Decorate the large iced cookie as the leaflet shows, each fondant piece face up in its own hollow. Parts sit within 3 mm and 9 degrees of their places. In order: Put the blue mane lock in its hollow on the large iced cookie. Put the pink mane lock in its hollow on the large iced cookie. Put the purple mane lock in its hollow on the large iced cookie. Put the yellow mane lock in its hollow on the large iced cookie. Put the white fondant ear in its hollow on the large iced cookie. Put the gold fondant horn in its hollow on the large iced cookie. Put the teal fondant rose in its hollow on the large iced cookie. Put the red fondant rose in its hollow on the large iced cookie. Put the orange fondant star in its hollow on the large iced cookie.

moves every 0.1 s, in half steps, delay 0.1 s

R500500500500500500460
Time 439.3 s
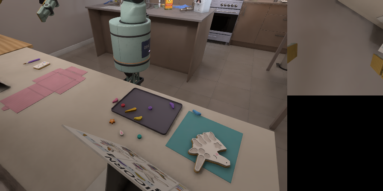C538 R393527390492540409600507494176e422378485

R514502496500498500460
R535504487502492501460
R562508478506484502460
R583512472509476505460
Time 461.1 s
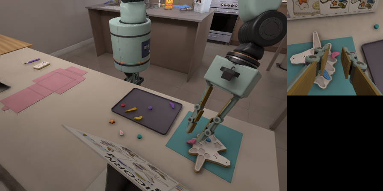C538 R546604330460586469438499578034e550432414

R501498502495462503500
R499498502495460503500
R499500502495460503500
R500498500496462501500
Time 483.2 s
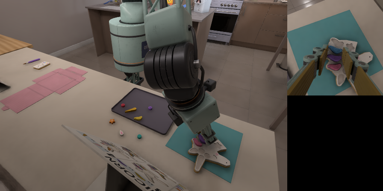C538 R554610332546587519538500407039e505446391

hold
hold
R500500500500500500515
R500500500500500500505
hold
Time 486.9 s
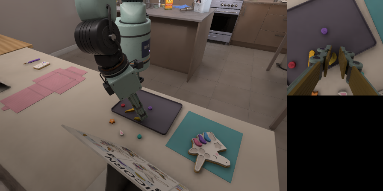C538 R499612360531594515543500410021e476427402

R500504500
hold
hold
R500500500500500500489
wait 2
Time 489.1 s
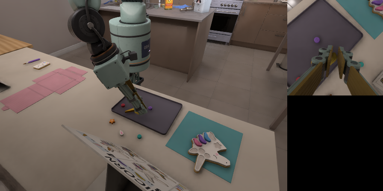C538 R499605360544590498504496400014e468420407

R500498500500540492500
R500498500502538492500
R500498500502538494500
R500500500501540496500
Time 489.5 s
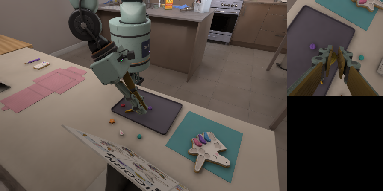C538 R499604360547587486475498403014e465419409

R502500501503540497500
R502498501502540499500
R500500500504538501500
R502500501504538501500
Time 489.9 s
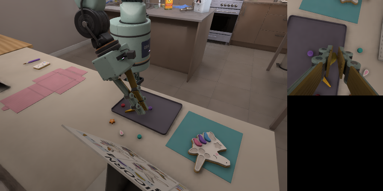C538 R499604360543587475449501414014e466417410

R502500499503540503500
R504500499503540503500
R504500501505540505500
R502502501505540505500
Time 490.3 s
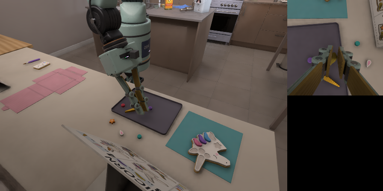C538 R499604360534588467427502432014e472414412

R504502501507540506500
R502502499504538507500
R502502499506540508500
R502502499506540508500
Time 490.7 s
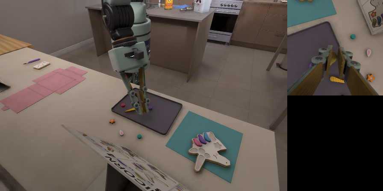C538 R500605360521590462411502455014e481412413

R502502499507540506500
R502504499507540506500
R503504497505540505500
R502506499505538504500
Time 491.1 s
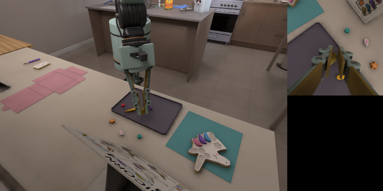C538 R500606360508592463402501482014e491411414

R502508499505534504500
R501510498506530502500
R501514498504522501500
R501516498502512501500
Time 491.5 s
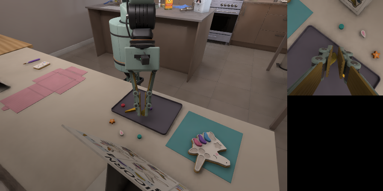C538 R500607360499594465400501505014e498412413

R501512498499506502500
R500504500
hold
hold
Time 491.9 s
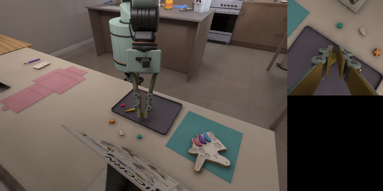C538 R500609360497594466400500509014e500414412

R500508500
R500514500
R500518500
R499514502
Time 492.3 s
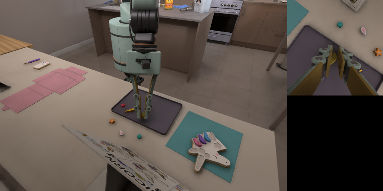C538 R500611360497594466400500509014e501415411

R500510500
R498508499
hold
R500502500
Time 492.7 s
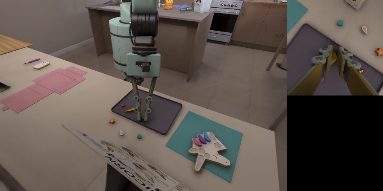C538 R500613360497594466400500509014e501417409

hold
hold
R500500500500500500514
R500500500500500500504
hold
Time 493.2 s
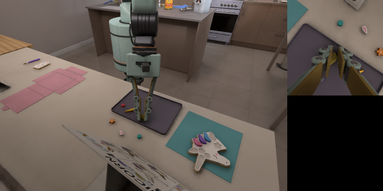C538 R500613360497594466400500509014e501417409

hold
hold
hold
hold
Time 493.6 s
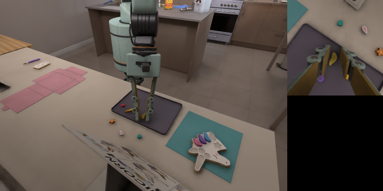C538 R500613360497594466400500509028e501417409

hold
R500498500
R500484500
R500466500500498500523
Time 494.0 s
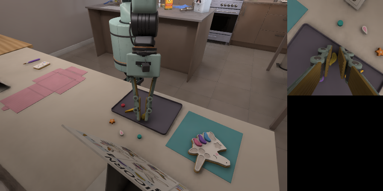C538 R500613360497594466400500509018e501417409

R502458501498486499500
R501462502496474501500
R503478503494466500500
R503486503494462500500
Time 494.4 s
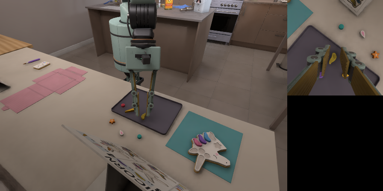C538 R500606360499593464400499500035e498411414

R503494503494460498500
R501496502495460496500
R503496503495460495500
R501498502495462495500
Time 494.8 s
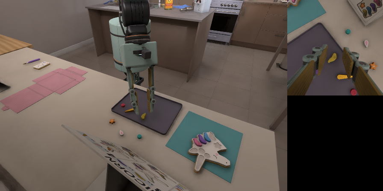C538 R501604361509592461404498473041e492410415

R501498504495462495500
R501500504496460493500
R501500502496460493500
R501502502496460493500
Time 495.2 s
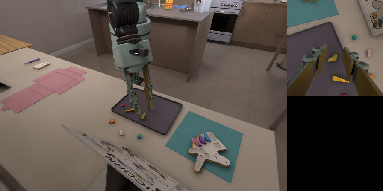C538 R502603361522590462415499448041e483411414

R501502502496460493500
R499502504498460493500
R499502504497460495500
R501502502497460495500
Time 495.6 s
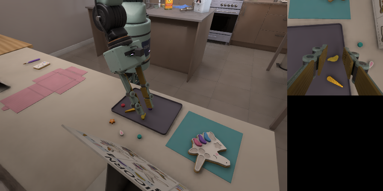C538 R502603362535588468433500426041e474413413

R501506502499460496500
R499506502499462496500
R499508502499466498500
R499510502499472498500
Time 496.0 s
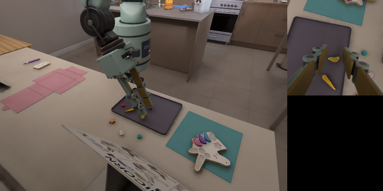C538 R502604362544587478456500410041e469416411

R502514501500480500500
R502516501502488501500
R502510499
R500504500
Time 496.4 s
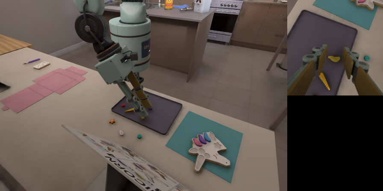C538 R502607363547587485470500404041e467420408

hold
hold
R501508498
R501516498500502500500
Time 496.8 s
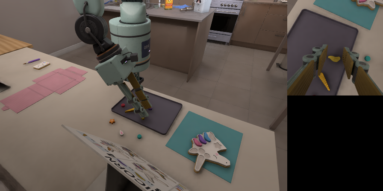C538 R502607363547587485471500404041e467420408

R501524498
R500522500
R500518500
R500510500
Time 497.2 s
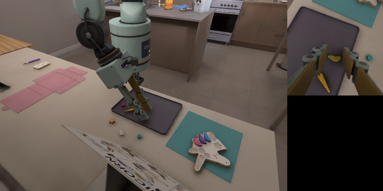C538 R502611363547587485470500405041e466423405

R500504500
hold
hold
R500500500500500500489
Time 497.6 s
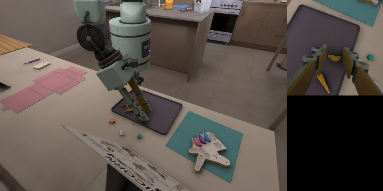C538 R502613363547587485470500405041e466425404

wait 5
R500500500500500500493
R500500500500500500504
hold
hold
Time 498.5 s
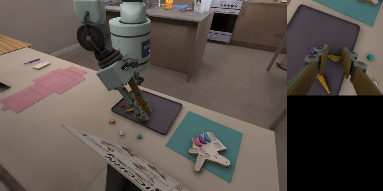C538 R502613363547587485470500405035e466425404

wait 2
R500482500
R505464497
R534452485500494500500
R569456470500486500500
R598470457502482501500
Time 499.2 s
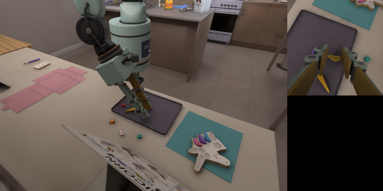C538 R504606361548587485471499404035e468420407

R606478456500480500500
R607490452499480498500
R607494452499482498500
R609496452497482497500
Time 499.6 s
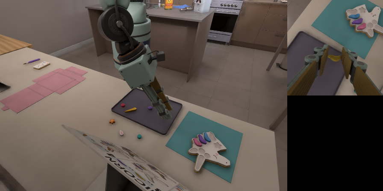C538 R525602352548588493485501401035e485420407

R609500452497482497500
R609504452497482495500
R607508452497482495500
R596512457497484495500
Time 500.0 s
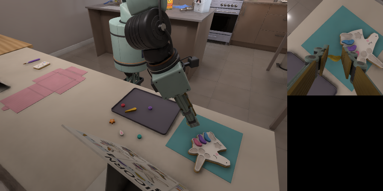C538 R547602343548588500499501400035e500426403

R579516464497486497500
R553520476497492497500
R531522486
R510514495497500495500
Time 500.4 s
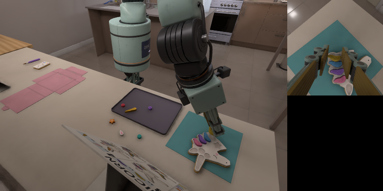C538 R564605336548588506510501400035e511435399

R501506498
hold
hold
R499506502
